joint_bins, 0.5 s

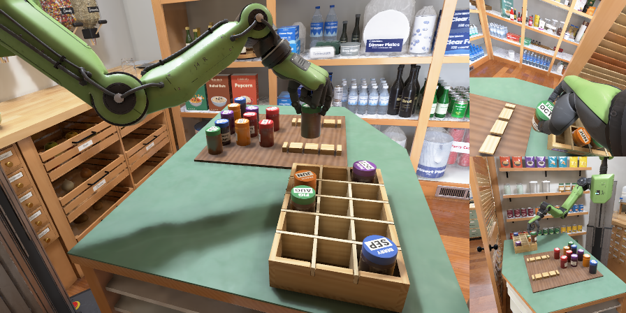R joints 33 23 82 -82 56, 647 -382 1072, 23 15 -96, 53 -85 0, 24, tips 15 20 124, 15 73 125, 7 45 62, -10 43 56. Torso joints 858. Base. Camera 204 -860 1293, 40 79 -46, 87 -48 -8

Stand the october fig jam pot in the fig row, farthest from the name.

130 162 97 129 176 22 128 128 128 128 128 128 128 128 128 128 128 128 128 128 128 128
